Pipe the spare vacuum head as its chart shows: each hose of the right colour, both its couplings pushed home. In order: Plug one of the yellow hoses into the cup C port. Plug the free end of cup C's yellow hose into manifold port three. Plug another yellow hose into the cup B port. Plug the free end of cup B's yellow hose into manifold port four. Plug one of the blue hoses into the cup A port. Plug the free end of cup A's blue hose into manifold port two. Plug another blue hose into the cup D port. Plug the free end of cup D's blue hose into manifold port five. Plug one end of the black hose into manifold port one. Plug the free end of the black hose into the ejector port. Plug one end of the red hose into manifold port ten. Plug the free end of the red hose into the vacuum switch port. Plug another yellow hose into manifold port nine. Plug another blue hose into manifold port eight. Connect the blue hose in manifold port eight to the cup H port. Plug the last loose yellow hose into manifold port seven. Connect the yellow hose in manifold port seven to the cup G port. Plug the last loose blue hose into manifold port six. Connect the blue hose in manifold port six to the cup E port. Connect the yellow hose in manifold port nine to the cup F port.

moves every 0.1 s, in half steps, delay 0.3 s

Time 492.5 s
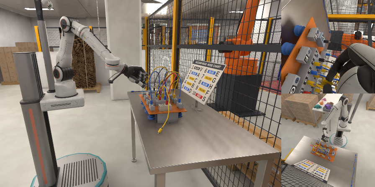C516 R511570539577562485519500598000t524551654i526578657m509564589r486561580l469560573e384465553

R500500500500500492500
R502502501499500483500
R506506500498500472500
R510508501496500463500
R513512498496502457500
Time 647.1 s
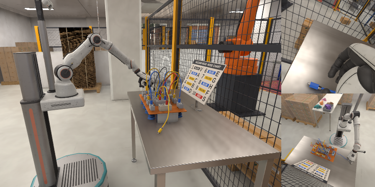C516 R512608672501599516600500494017t524540654i524593656m509562605r486557594l470556585e408489607

R502544513500506500500
R501540511
R500532506
R499524504
R499518502
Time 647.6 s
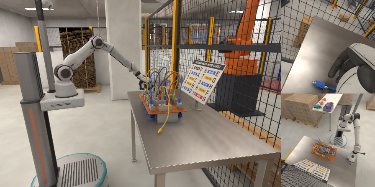C516 R513617675500599515599501489017t524540654i524593656m509562605r486557594l470556585e412496612

hold
hold
R499498498
R499498498
Rt500504500i500498500
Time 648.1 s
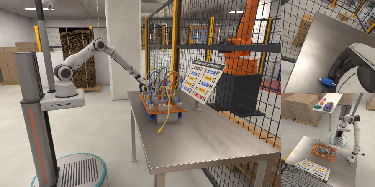C516 R513623677501599515599501489017t524540654i524593656m509562605r486557594l470556585e413498613

Rt500506500i500495500
hold
Ri500495500
Ri500495500
Rt500501500i500495500
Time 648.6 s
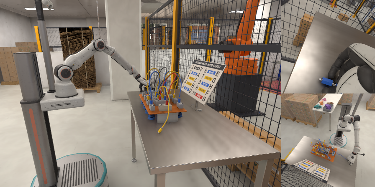C516 R513623677501599515599501489012t524543654i524591656m509562605r486557594l470556585e413498613

Rt500502500i500495500
Rt500503500i501495500
Rt500504500i501495500
Rt500504500i500498500
Rt500501499i500498498l500500499
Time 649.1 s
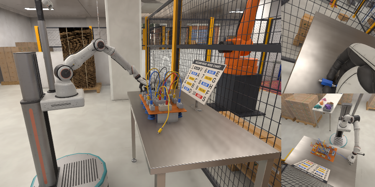C516 R513623677501599515599501489004t524547655i525584657m509562605r486557594l470556585e413498613

Rt501503498i501496497m500500497r500501497l500500497
Rt501504497i501494496m500499495r500500496l501500496
Ri501495498r500500496l501501496
Rt501506498i501495499m500500495r500500496l501501496
Rm500500495r500500496l501501496
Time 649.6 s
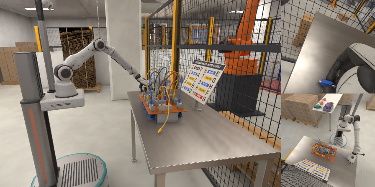C516 R513623677501599515599501489002t524548655i526581656m509562604r486557592l470556583e413498613

Rr500501496l500501497
Ri500494498m500500496r500501496l500501497
Rt501508496i501492496m500500496r499501496l500501497
Rt502516493i503486492m500501497r499501497l500501498
Rt503523488i504479487m500502498r499502498l500501498
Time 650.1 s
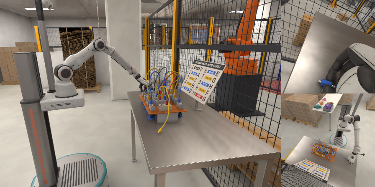C516 R513623676501599515599501489001t525549655i526580657m509561596r486558585l470557577e413498613

R499494498t503523488m500502498r500502498
R499488498t503523488i503478487m500501497r500502498
R499484498m500501498r500502498l500500499
R499484498
R499482498m500501499
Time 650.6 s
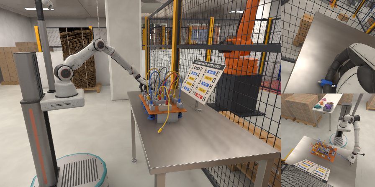C516 R513622677501599515599501489000t524550654i528579656m509563591r486560581l469559574e413498613

R499480498
R499478498
R499476498
R499474498
R499476498
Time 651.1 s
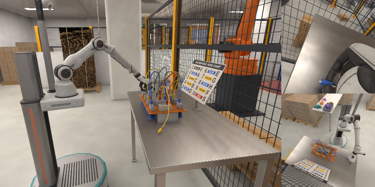C516 R513618676501599515599501489000t524550654i526579656m509564589r486561580l469559573e412496612

R501484498
hold
hold
hold
R497484497498496493500
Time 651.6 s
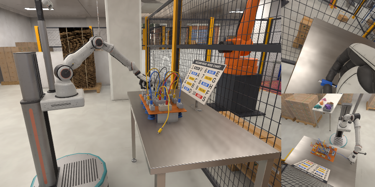C516 R513613677501599515599501489000t524550654i526579656m509564589r486561580l469559573e411494611

R495468494495490488500
R492450491493484481500
R489438486490478478500
R487424480487474473500
R486414469486472471500
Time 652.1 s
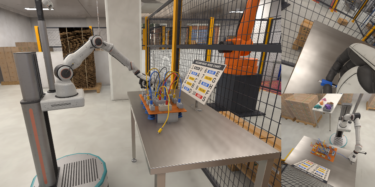C516 R513609676506599513600494494000t524550654i526579656m509564589r486561580l469559573e407489610

R482412461484472470500
R484412456485474473500
R483410451485474473500t504523488i504479488
R482414447485474473500
R481414442485474473500
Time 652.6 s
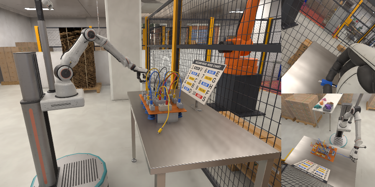C516 R511587668530595505593469522000t524550654i526579656m509564589r486561580l469559573e395475599

R482416441486474475500
R484418439488476476500
R484422439490480478500
R484426439493482481500
R485428437494482484500
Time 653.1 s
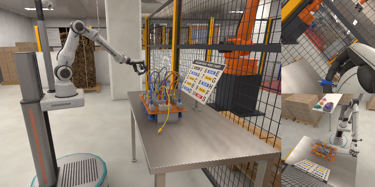C516 R507563655553585503573452548000t524550654i527579657m509564589r486561580l469559573e379464583

R485430437494484486500
R487432438495486488500
R487432438496488491500
R487432438496490493500
R487436444495492494500
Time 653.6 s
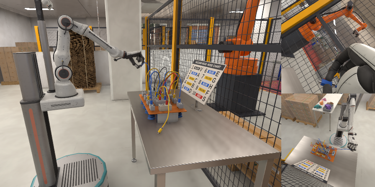C516 R504543640566575508555444563000t524550654i527579657m509564589r486561580l469559573e363459572

R487438444493494496500
R485440446492496498500
R485440446494496498500t505524487
R486442448492498500500
R486440448492500500500
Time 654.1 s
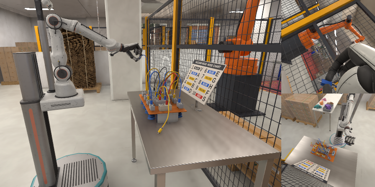C516 R500526625570570511545444570000t524550654i527579657m509564589r486561580l469559573e349459566

R484436447489500501500
R481436444487500502500
R479432442485502502500
R476430441482504503500
R474426440477504506500
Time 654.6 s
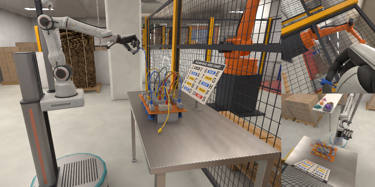C516 R495511611570571507543450575000t526550654i527579657m509564589r486561580l469559573e337461566

R472422440472504509500
R469428443468500509500
R470438454466494509500
R476458468462484508500
R480476484462474508500
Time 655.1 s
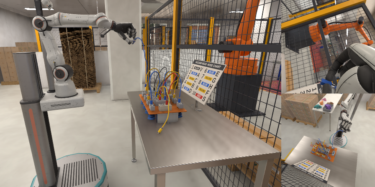C516 R488492594568573492545467583000t526550654i527579657m509564589r486561580l469559573e330463568

R485494502463460506500
R485506514465450504500
R488520526470444504500
R489528536474440505500
R491536552480438505500
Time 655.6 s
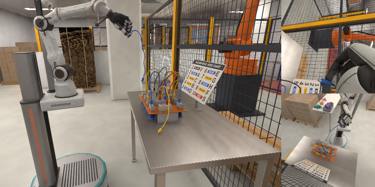C516 R482484589568571484523500597000t526550654i527579657m509564589r486561580l469559573e335461569

R492544564486438504500
R490552578496442507500
R486556592504446509500
R486562600507452510500
R485564602511458512500
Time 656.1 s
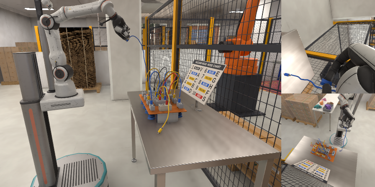C516 R478492601570571504474520595000t526550654i527579657m509564589r486561580l469559573e345459568

R484570599513462512500
R483574593513464512500
R486580575514470510500
R491586554512478508500
R497592524510486507500
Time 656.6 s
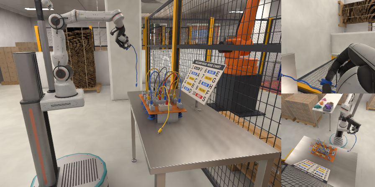C516 R473512630554576537434511575000t526550654i527579657m509564589r486561580l469559573e363459569

R507590496509494505500
R523586463508506500500
R538580440507518498500
R548570422506528495500
R554562416506532495500
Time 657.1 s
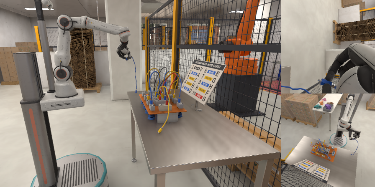C516 R472535638544575549425501566000t526550654i527579657m509564589r486561580l469559573e373461571

R557556410504536493500
R559550411503538490500
R558546409503540490500
R555544410503540490500
R538526440500528492500
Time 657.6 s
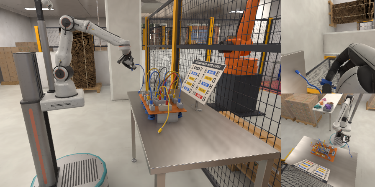C516 R487553616559571539446499584000t526550654i527579657m509564589r486561580l469559573e377462567

R515508477
R501498496
hold
hold
hold
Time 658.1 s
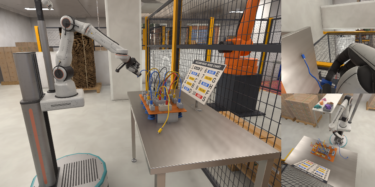C516 R498561601570567526466499594000t526550654i527579657m509564589r486561580l469559573e379462565

hold
R499498502
hold
hold
hold
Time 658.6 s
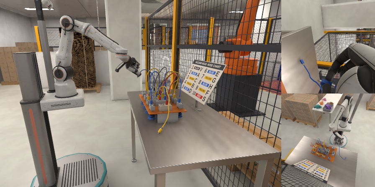C516 R498561601570567525466500594000t526550654i527579657m509564589r486561580l469559573e379462565

hold
R521516462501516496500
R547532426502532492500
R552538415502536492500
R543530429502532492500
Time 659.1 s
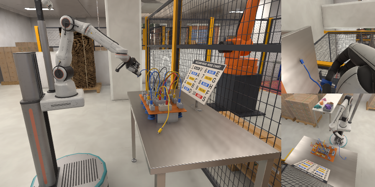C516 R499561600571567524467500595000t526551654i527579657m509564589r486561580l469559573e380462564

R530522446500524494500
R520512460499518496500
R510504480499510498500
hold
R498498499
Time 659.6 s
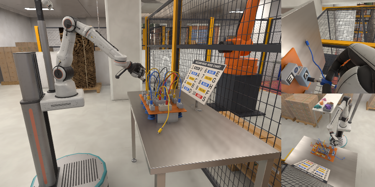C516 R511570581578562505494499600000t526550654i527579657m509564589r486561580l469559573e385464561

hold
hold
hold
hold
hold
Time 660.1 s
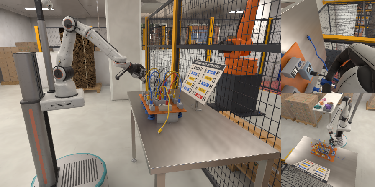C516 R512570579578562503497500600000t526550654i527579657m509564589r486561580l469559573e385464561

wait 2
R507500498500508494500
R514504496499514489500
R521508494501520484500
R528512491500524479500
R532516491498526479500
R532516491498526479500
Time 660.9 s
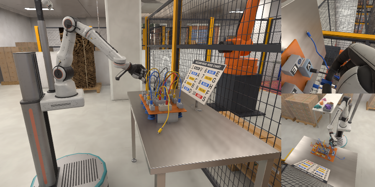C516 R514571578581558497504500600000t526550654i527579657m509564589r486561580l469559573e385464562

R532520489500526479500
R533522487500526479500
R533526487497522482500
R531532488498516487500
R522532490498508491500
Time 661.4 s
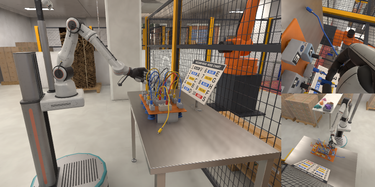C516 R524575574587543476527497596000t526551654i527579657m509564589r486561580l469559573e393468564

R512528493
R503516497
hold
hold
hold
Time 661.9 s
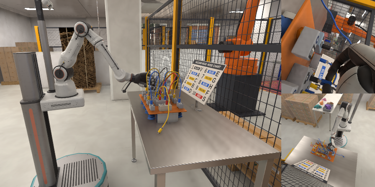C516 R531582571588535467536496593000t526551654i527579657m509564589r486561580l469559573e403473564

R498498499
hold
hold
hold
hold
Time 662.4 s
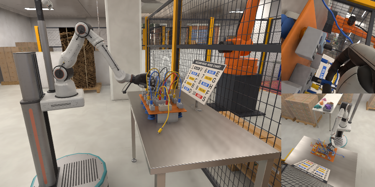C516 R531583571588535467536496593000t526551654i527579657m509564589r486561580l469559573e403473564

hold
R496510499
R494520498
R496518499
R497512497
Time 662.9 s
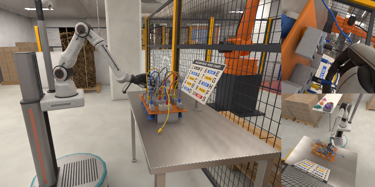C516 R531584571588535467536496593000t526551654i527579657m509564589r486561580l469559573e404474564

R498506499
R496504499
R494502500
R490500499
R494502500
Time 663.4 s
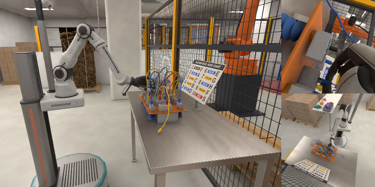C516 R530587571588535467536496593000t526551654i527579657m509564589r486561580l469559573e406475564

R498506499
R498508499
R497510497
hold
Rt505524487i503479487
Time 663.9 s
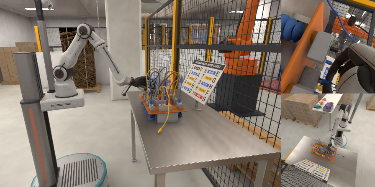C516 R530588571588535467536496593000t525551654i527578656m509564589r486561580l469559573e407476564

hold
hold
R494504500
R492506500
R492508498
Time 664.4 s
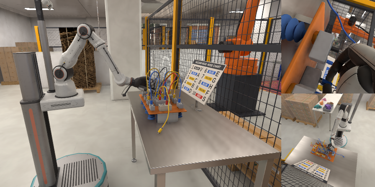C516 R530588571588535467536496593000t525551654i527578657m509564589r486561580l469559573e407476564

R492512498
R495516496
R499520498
R494522498
R492524498t503522488i504478486
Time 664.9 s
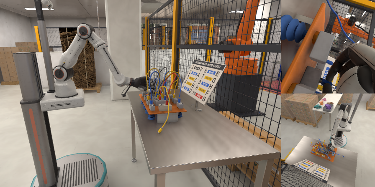C516 R529588570588534467536496593000t525552655i527579657m509564589r486561580l469559573e407476564

hold
R496520499
hold
hold
R498502499
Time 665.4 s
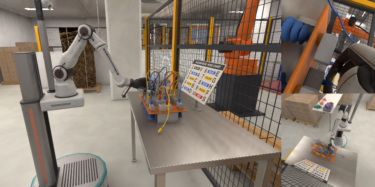C516 R529590571588534467536496593000t523552654i526579657m509564589r486561580l469559573e408477564

R500492500
R500490500
hold
hold
R500496500t501512494i502488493
R500498500t499500500i500499500
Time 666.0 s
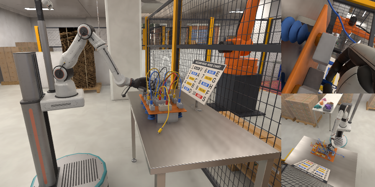C516 R529590571588535467536497593000t525552655i527579657m509564589r486561580l469559573e407476564

Rt500499500i500501500
Rt500498500i500502500
Rt500498500i500502500
R496498499t500497500i500503500
R486498504t500491501i499511499m500498506r500497504l500499502
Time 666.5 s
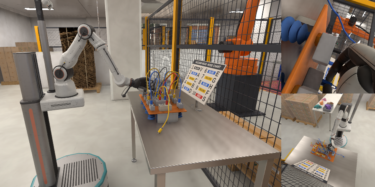C516 R529590571588535467536497593001t525550655i526580658m509564589r486561580l469559573e408476564

R474496509t499488500i497515499m500497510r500496505l501497508
R465490513t500493500i498510499m500497511r500498509l501499506
R460484515502502501500t500498500i499503500m500500509r500499507l501499503
R459478528508514502500t500501500i500499500m499501506r500500506l501500502
R459476542511524505500l500500502
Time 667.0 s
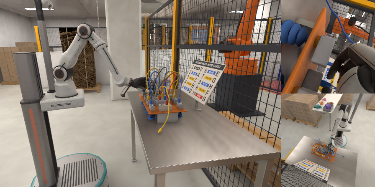C516 R526589572588535467536496593017t524539655i525593657m509562597r486558584l469556578e405474565

R456478566516530509500m500500502r500500503l500500502
R455484585519530512500l500500502
R461492597521530512500m500500501r500500502l501500502
R470498604521528512500l501500502
R479504608523526515500
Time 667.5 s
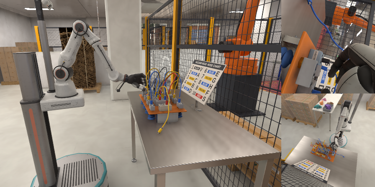C516 R516585581581541458550490586017t524539655i524594657m509562604r486557592l469557581e395469572

R488508607523526515500l500499501
R497512603523526515500l500499501
R502516601524526517500
R506518595524528517500
R507522590524530517500
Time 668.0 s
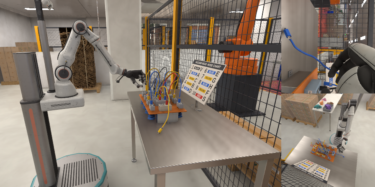C516 R508587611559562449575483564017t524539655i524594657m509562605r486557594l469556584e390469589

R511526578524532519500
R513530562523530521500
R514534544520530523500
R514534525519530522500
R509530511515524519500
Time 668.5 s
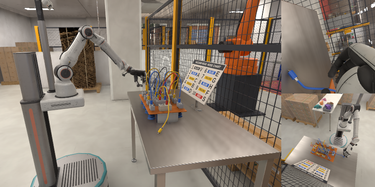C516 R509594635531581451592487536017t524539655i524594657m509562605r486557594l469555584e399478602

R504522499511516514500
R502510494507508506500
hold
hold
hold
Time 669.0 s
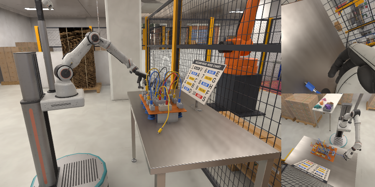C516 R510603641505590457599501514017t524540655i524594657m509562605r486557594l469555584e406486606

hold
hold
hold
R499498496
hold
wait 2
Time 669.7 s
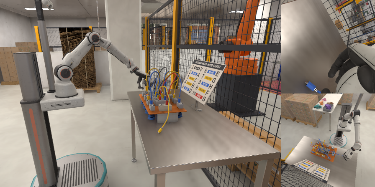C516 R510603641505591458599500513017t524539655i524594657m509562605r486557594l469555584e406486606

R499512496504510501500
R500528494506520500500
R498544491506524500500
R496548491506522500500
R497544489506516500500
R498538487
